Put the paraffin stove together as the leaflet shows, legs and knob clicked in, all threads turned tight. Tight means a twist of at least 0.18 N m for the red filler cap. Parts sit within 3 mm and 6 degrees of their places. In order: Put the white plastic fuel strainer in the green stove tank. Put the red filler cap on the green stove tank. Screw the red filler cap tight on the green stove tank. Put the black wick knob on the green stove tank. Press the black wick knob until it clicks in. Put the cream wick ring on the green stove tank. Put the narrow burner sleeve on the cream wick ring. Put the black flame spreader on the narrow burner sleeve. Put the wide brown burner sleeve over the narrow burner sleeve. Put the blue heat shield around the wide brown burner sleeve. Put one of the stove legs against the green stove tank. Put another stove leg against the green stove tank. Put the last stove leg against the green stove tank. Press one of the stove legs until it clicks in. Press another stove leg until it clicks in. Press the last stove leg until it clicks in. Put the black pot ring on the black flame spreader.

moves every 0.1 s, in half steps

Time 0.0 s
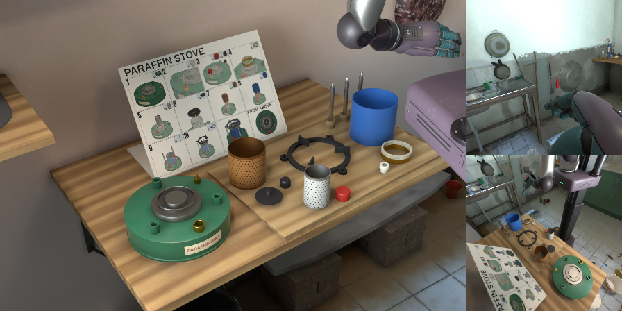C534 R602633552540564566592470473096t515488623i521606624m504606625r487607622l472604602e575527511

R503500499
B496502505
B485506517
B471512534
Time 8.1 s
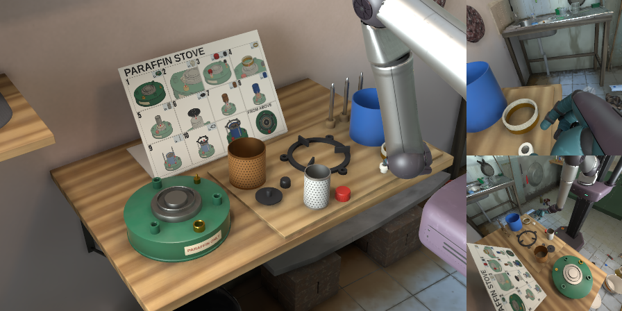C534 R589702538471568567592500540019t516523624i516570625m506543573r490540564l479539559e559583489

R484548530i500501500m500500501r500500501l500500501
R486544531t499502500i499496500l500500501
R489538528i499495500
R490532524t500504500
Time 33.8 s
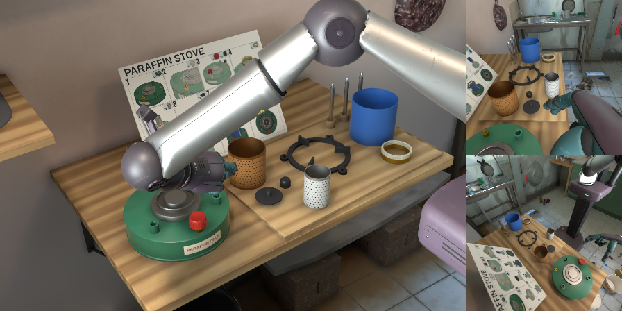C534 R474664475479577560594499534096t515487623i524606624m506607625r490540566l479540559e533579443

R498492518508494503500
R494488538516486508500
R489480559526476511500
R484472579534464513500
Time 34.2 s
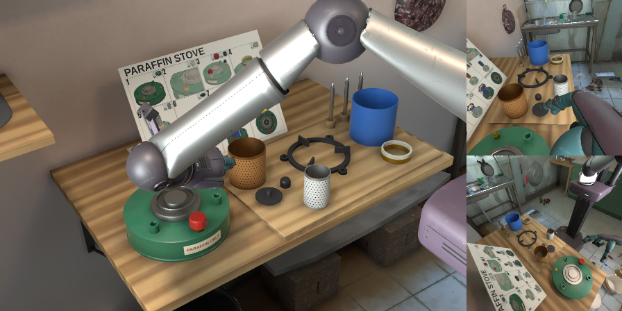C534 R473663480473572564592499540096t515487623i524606624m506607625r490540566l479540559e534578443

R480466592538452513500e516464495
R479462596541442511500
R481464590538434506500
R489470578532426498500
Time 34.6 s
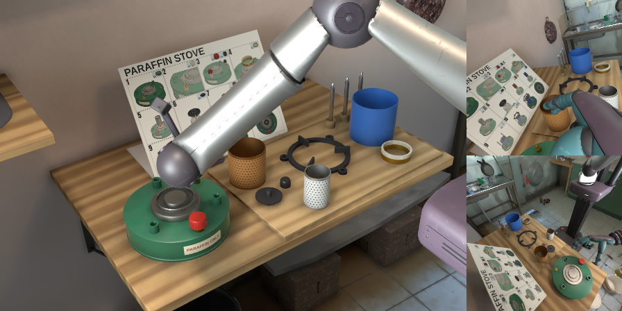C534 R468657495450556566577493564096t515487623i524606624m506607625r490540566l479540559e537571443

R496484562525422489500e532450500
R502498532510418482500e538444500
R499508496494416479500e544440502
R499516458481418475500e551436506
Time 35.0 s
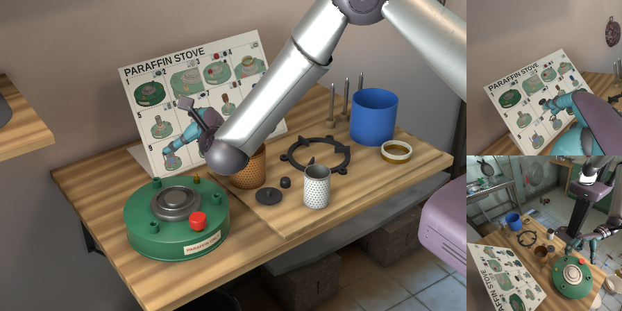C534 R466655501429555544542483589096t515487623i524606624m506607625r490540566l479540559e543563444

R507522433475424473500e552438509
R519524422474432470500e550444508
R531526424476442471500e546452507
R537522432480452472500e540462505
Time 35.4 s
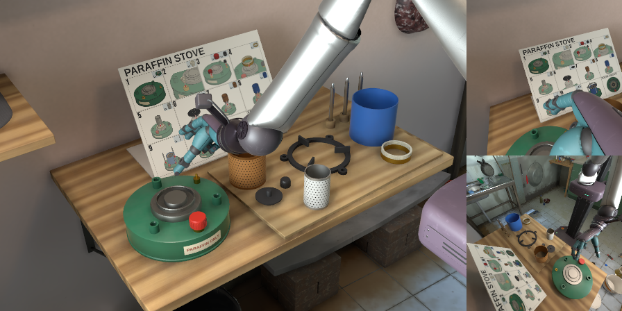C534 R467659491427568512507490599096t515487623i524606624m506607625r490540566l479540559e550554445

R535518446484464478500e531472502
R526512465489476484500
R517506480
hold
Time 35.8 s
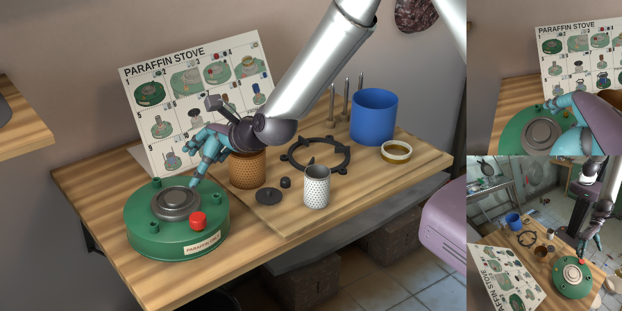C534 R472663482436576491486500599096t515487623i524606624m506607625r490540566l479540559e555550445

hold
hold
hold
R503514499
R503534499
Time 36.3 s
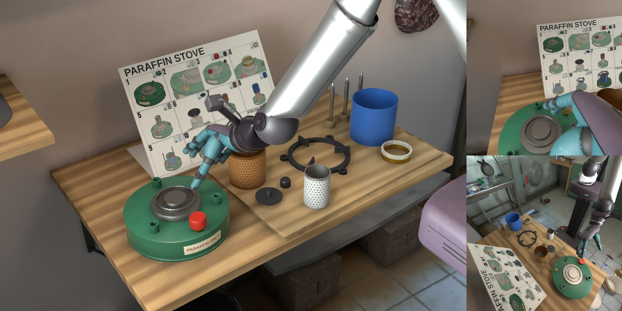C534 R472663481437577490485500599096t515487623i524606624m506607625r490540566l479540559e555550445

R503558499
R502574501
R504578501
R504572499
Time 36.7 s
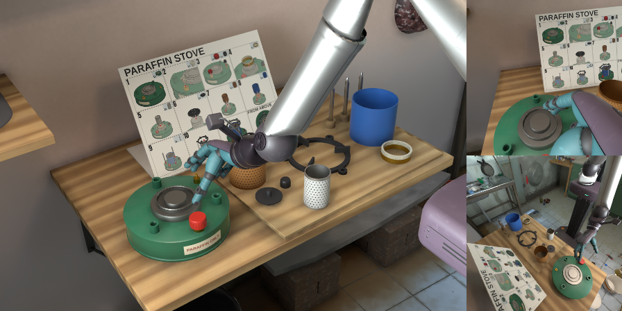C534 R472673482437577491486500599096t515487623i524606624m506607625r490540566l479540559e549557450

R505560497
R504544499
R503526499
R503512499
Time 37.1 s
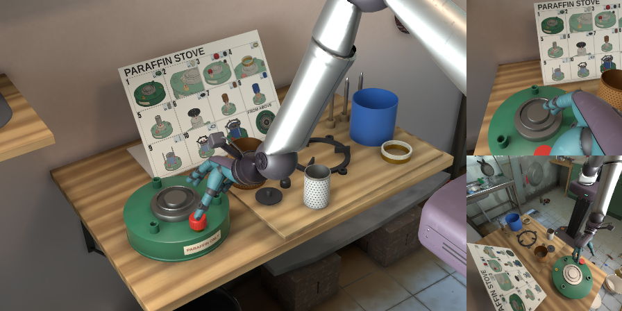C534 R472682481437577491486500599096t515487623i524606624m506607625r490540566l479540559e545563453

hold
hold
hold
R502500501501488498500t500511501i500495501m500494500
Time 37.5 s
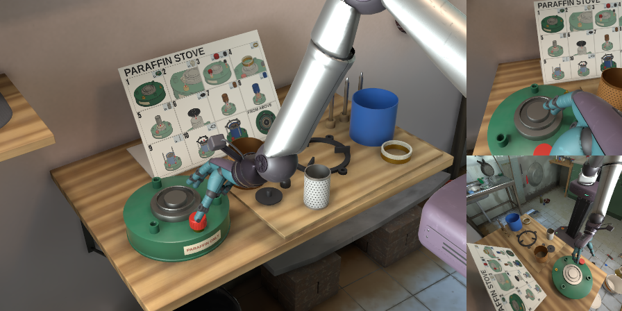C534 R472683481437577490485500599096t515488623i524605624m506606625r490540566l479540559e545564453

R501500503502474494500t500517501i500488501m500488500
R501502504503456491500t500515501i500487500m500488500
R498502506504444489500t500513500i500489500m500488500
R499504504507428485500t500513500i500489500m500488500
